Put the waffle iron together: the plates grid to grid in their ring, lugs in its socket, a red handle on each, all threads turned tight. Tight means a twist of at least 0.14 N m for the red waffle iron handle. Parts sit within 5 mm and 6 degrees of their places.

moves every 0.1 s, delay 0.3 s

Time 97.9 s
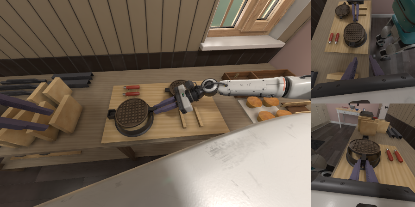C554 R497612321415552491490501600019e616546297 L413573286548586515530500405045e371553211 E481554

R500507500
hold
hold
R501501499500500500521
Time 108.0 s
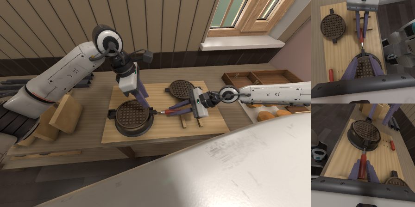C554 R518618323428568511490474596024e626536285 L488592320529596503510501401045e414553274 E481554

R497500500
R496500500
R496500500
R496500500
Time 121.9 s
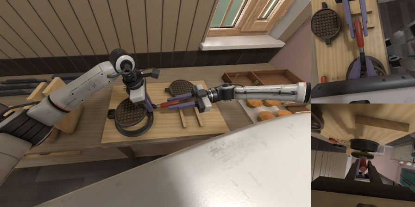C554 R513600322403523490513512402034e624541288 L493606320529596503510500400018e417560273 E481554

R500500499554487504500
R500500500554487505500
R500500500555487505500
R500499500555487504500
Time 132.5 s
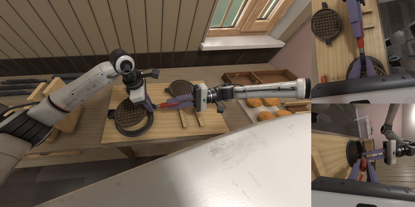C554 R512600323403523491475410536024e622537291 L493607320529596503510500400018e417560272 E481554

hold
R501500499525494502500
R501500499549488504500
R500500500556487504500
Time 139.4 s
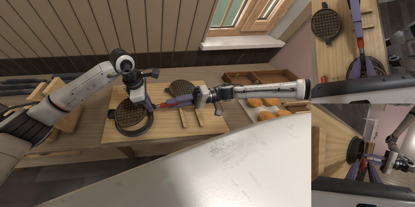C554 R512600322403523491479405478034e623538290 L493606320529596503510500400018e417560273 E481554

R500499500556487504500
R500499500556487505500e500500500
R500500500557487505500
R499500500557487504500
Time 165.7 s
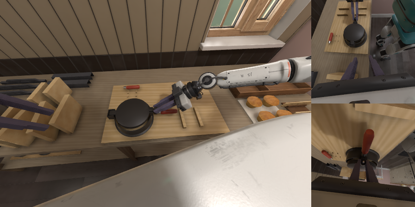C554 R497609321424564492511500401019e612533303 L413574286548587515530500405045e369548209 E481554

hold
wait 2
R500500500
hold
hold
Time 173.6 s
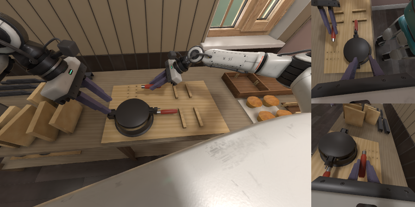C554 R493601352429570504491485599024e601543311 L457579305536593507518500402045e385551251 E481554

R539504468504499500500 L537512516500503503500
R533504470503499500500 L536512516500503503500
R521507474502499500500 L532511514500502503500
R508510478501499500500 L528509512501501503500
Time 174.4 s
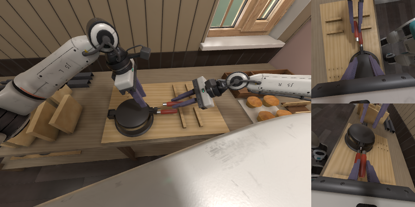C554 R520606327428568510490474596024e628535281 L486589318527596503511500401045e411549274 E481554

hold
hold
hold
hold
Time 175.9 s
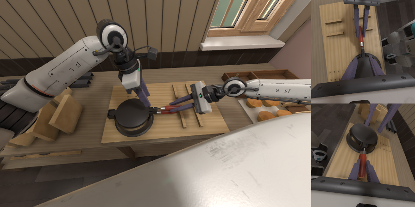C554 R518609323428568511490474596024e628536281 L490590320526597502511500401045e415548276 E481554

R496500500
R496500499
R496499500
R495499500
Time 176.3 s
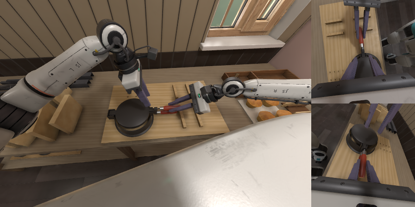C554 R516609323428568511490474596024e627536283 L490590320526597502511500401045e415548276 E481554

R495500500
R496500499
R496500500
hold
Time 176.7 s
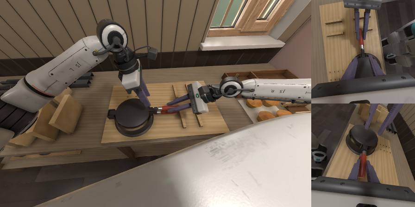C554 R514608323428568511490474596024e627537284 L490590320526597502511500401045e415548276 E481554

R498500500
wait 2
R499500500495500500500
R499500500491500499500
R499499500489500499500
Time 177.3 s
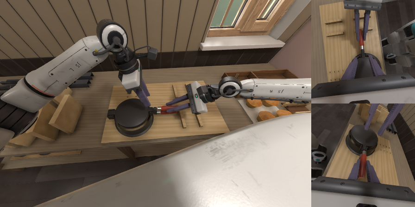C554 R513608323428568511490474596024e626538285 L490590320526597502511500401045e415548276 E481554

R498498500487500498500
R498494500485501497500 L500500500500501500500
R498490499484501495500
R497487500483501494500e488497519 L500501500
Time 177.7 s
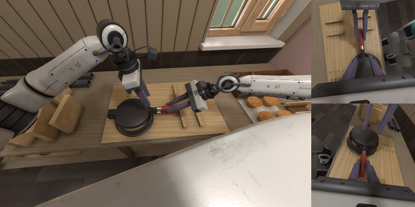C554 R514608323429570503490485598024e625538287 L490590320526597502511500401045e415548276 E481554

R497486500482501494500e486498520 L501502500
R496485500481502494500 L501504500
R496484499481503493500 L502506500
R495484499481503493500 L502508500
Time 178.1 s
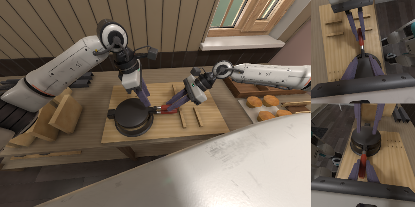C554 R513605323434574486490510599024e620539294 L490590320526597502510500400045e415548276 E481554

R495485500480504493500 L502510499
R494486500480504494500 L503511500
R494487500481505494500 L503511500
R495490499481505495500 L503512500
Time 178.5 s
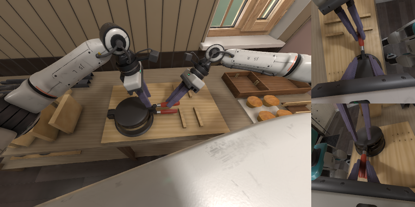C554 R513599322442574466496539592024e613539302 L491592320526597502510500400045e416549276 E481554

R495492500481505496500 L503513500
R495495500482505498500 L503512500
R496497500484505498500 L502510500
R496498500485505499500 L502509500
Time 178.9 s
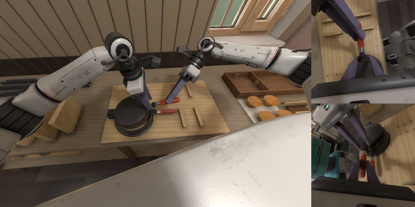C554 R512594322447567448505564577024e604540309 L492597320526597502510500400045e417552275 E481554

R496499500486505499500 L502508500
R496499500488505499500e493503504 L501506500
R496498500490504499500 L500504500500500500460
R496498501494503499500 L500502500501500500460
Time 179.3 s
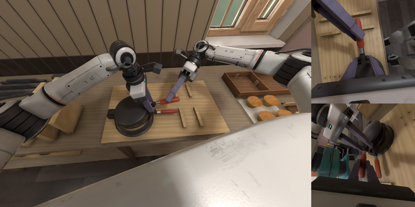C554 R512593322446554435511581558024e599543312 L493602321526597502510500400045e417554275 E481554

L500500500501500500460
hold
hold
L499500500500500500474
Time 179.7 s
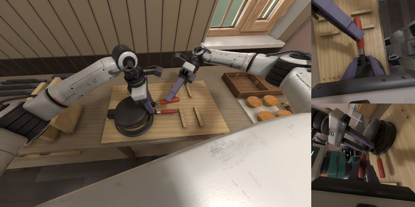C554 R512593322445545430514588545024e596545314 L494604321526597502510500400045e418555275 E481554

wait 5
R499500500500500500500
hold
hold
hold
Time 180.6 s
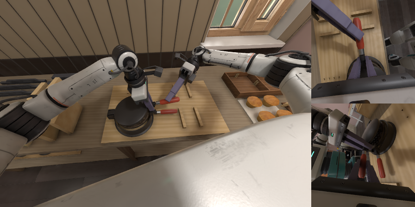C554 R512593322445544429514588544024e596545314 L494604321526597503510500400018e418555275 E481554

R500500500500500500500
hold
hold
hold
R499499500500500500516
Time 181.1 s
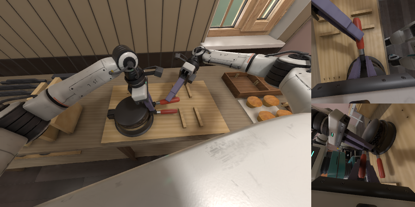C554 R512594322445544429514588544024e596545314 L494604321526597503510500400018e418555275 E481554

hold
hold
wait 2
R499500500506502500500
R498499500514503502500
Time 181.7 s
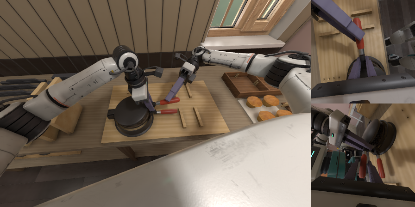C554 R512593322444544429513589545040e596545314 L494605320525597503510500400018e418555275 E481554

R498499499524503508500
R499500500534505514500
R501499501538508521500
R501498501537508526500
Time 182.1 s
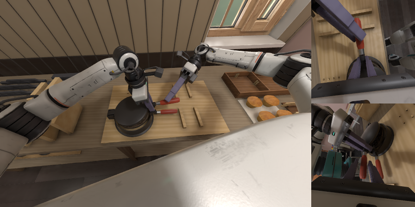C554 R511593322441552438512581557040e600543312 L494605320525597503510500400018e418555275 E481554

R500499500534505527500
R500499501529501524500
R500499501526499522500
R500499501529496520500e505510487
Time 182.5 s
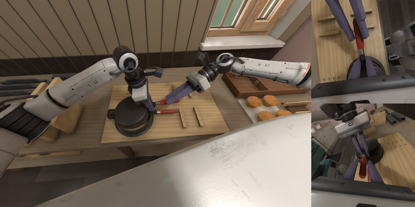C554 R511593322421554472500547589040e620540294 L494605321526597503509500400018e418555275 E481554

R501500501536493518500
R501501500543490515500
R500501499545489509500
R499500499540490505500
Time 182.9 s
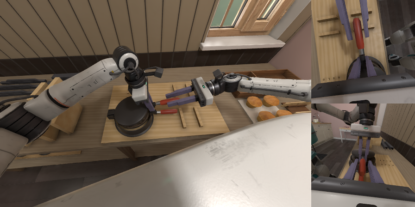C554 R511593323405529490489498599040e626541284 L494605320526597503510500400018e418555275 E481554

R500500499531493503500
R500500499520495501500
hold
hold
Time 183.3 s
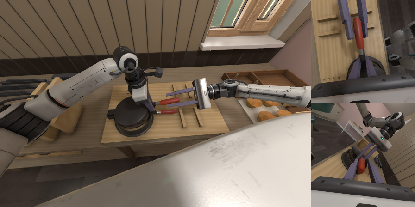C554 R511593323403521491479439576040e626545283 L494605320526597503510500400018e418555275 E481554

R500501499500500500500
hold
R500500500
hold
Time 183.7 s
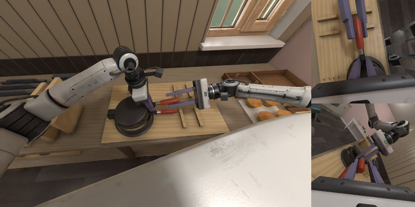C554 R511593323403521490478430568040e626545283 L494605320526597503510500400018e418555275 E481554

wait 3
R501502499507498502500
R503504499513497504480
R502503499509498504500
R500501499499500501500
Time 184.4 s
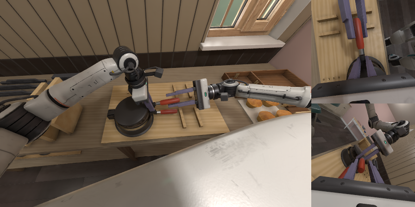C554 R511593323403521490478430568040e626545283 L494605320526597503510500400018e418555275 E481554

R500500500476505498500
R500500500454509496500
R500499500444510495500
R500500500443511495500
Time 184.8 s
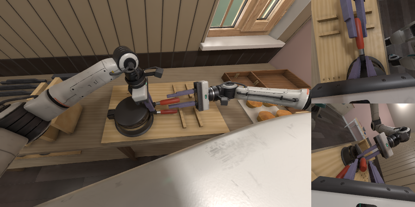C554 R512594322402518490479422560040e626547282 L494605320525597503510500400018e418555275 E481554

R500500500443511495493
R500500500443511495504
R500500500442511495500
R500500500442510495500
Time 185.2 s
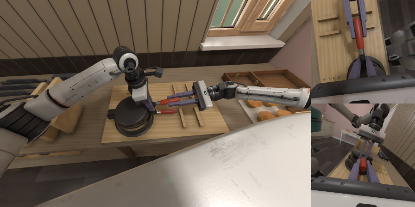C554 R512594322402518490486478597024e626546283 L494605321526597503510500400018e418555274 E481554

R500500500443510495500
R500500499443510495500
R500500499443510495500
R500499499442510495500
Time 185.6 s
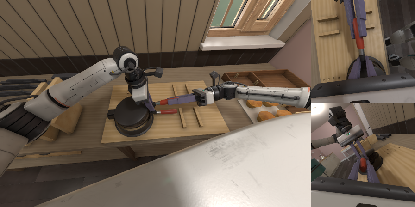C554 R512594323402518490506570572024e626545284 L494605321526597503510500400018e418555275 E481554

R500499499442510496500
R500499499443510496500
R500500499443510496500
R500499500442510496500
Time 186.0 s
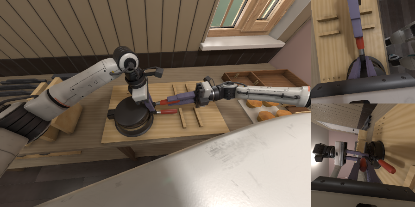C554 R512594322402519490519598491024e625544284 L494605321525597503510500400018e418555275 E481554

R500499500442511496500
R499499500443511496500e499497503
R500500500443510496500
R500499500442510496500
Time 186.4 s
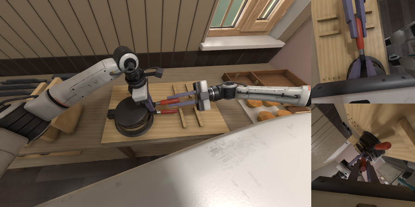C554 R512594322402518490518553417024e625544284 L494605321525597503510500400018e418555275 E481554

R500500499442511496500
R499499499443511496500
R499499500443510496500
R499499500442510496500
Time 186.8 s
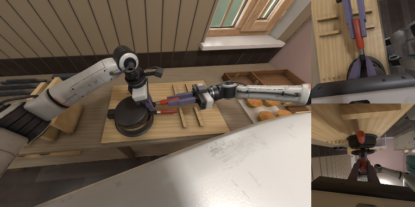C554 R512594322402518490504468405024e625542285 L494605320525597503510500400018e418555275 E481554

R500500500442511496500
R500500499447510496510
R500499500467506498500
R500500500488502499500
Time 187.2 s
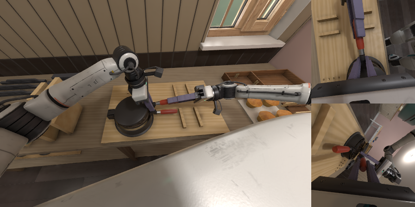C554 R512594322402518490486408464024e625542286 L494605321526597503510500400018e418555275 E481554

hold
hold
R499499499
hold
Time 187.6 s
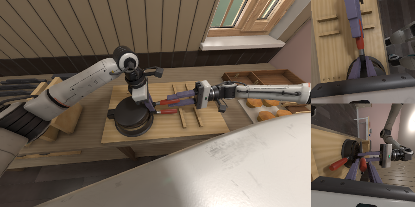C554 R512594322402518490480403516034e625541286 L494605320525597503510500400018e418555275 E481554

hold
R500500500
R500500500504499501500
R500500500524496502500
R500500500545492504500e500498501
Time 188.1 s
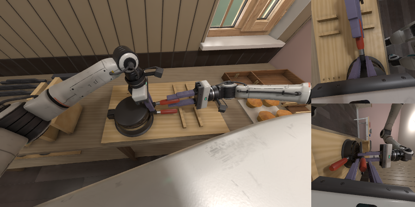C554 R512594322402518490480403516034e625541286 L494605320526597503510500400018e418555275 E481554

R500500499554490504500
R499499500556490504500
R500500499556489504500
R500500500555489505500
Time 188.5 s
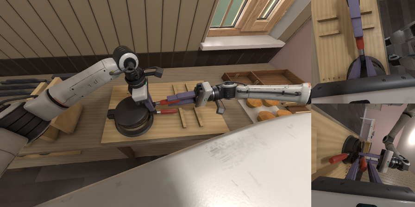C554 R512594322402518490484403480034e625541286 L494605321526597503510500400018e418555275 E481554

R499500500555490505500
R499500500556490505500
R500500499556490504500
R500500499556490504500
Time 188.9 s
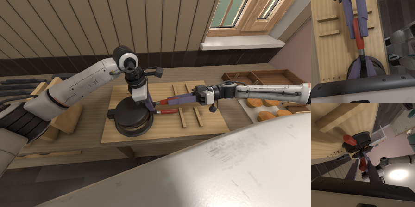C554 R512594322402518490498442418034e625542286 L494605320526597503510500400018e418555275 E481554

R500500500556490504500
R500500500556489505500
R500500500555489505500
R500500500555490505500
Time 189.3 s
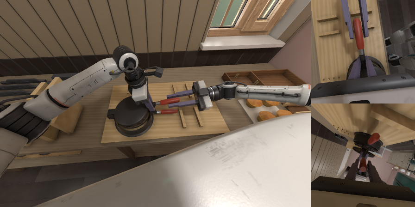C554 R512594322402518490516534407034e625543285 L494605320526597503510500400018e418555275 E481554

R499500499556490505500
R499499499556490504500
R500499500556490504500e500499500
R500500500556490505500
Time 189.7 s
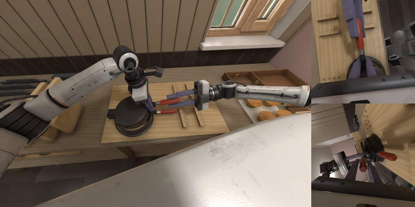C554 R512594322402518490520592467034e625544284 L494605320526597503510500400018e418555275 E481554

R500500500556489505500
R500500499555489504500
R500500500555490505500
R500500500556490505500
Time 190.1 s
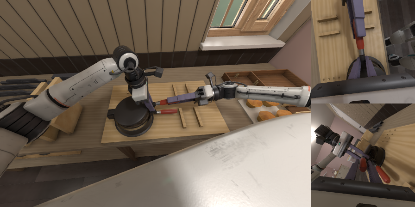C554 R512594322402518490511585551034e625544284 L494605320526597503510500400018e418555275 E481554

R499500500556490505500
R499499499556489504500
R500500499556489504500e500500500
R500500500551490504486
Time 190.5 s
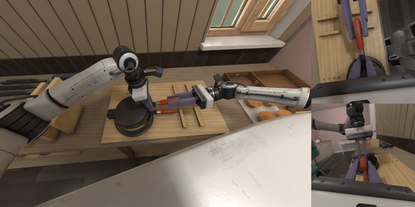C554 R512594322402518490493518598034e626546283 L494605320525597503510500400018e418555275 E481554

R500499500531494503500
R500500499506499501500
R499500500477505498500
R499499500454509496493
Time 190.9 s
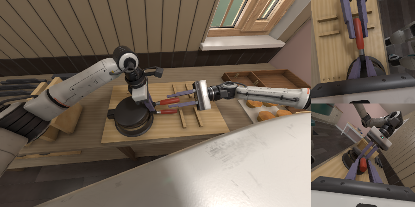C554 R512594322402518490481447583034e626547283 L494605320526597503510500400018e418555275 E481554

R499500500444510495500
R500500500442511495504
R500500499442511495500
R499500500443510495500
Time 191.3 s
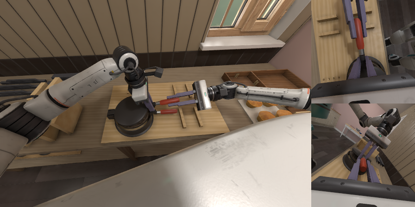C554 R512594322402518490482453587024e626546283 L494605321525597503510500400018e418555275 E481554

R499500500443510495500
R499500499443511495500
R499500499443511495500
R499500499442510495500
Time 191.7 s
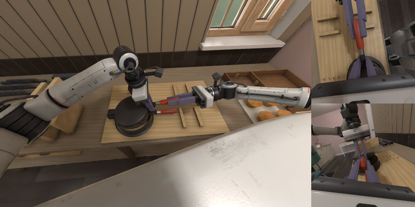C554 R512594322402518490500548588024e625546283 L494605321526597503510500400018e418555275 E481554

R499500500442510496500
R499500499443510496500
R499499499443510495500
R499499499442510495500e499495504
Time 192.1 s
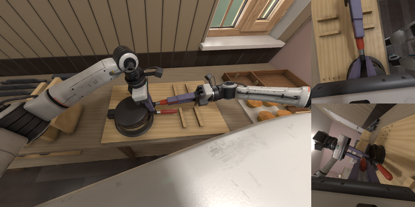C554 R512594322402518490516597518024e625545284 L494605321525597503510500400018e418555275 E481554

R499499500442510496500
R499499500443510496500
R499499499443511496500
R499500499442511496500
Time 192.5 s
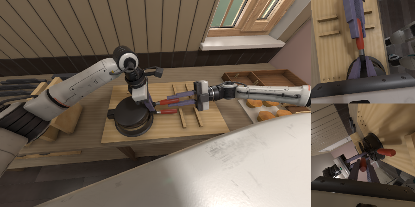C554 R512594322402519490520573435024e625543285 L494605321526597503510500400018e418555275 E481554

R499500500442511496500
R499500500443510496500
R499499500443511496500
R499499500442511496500
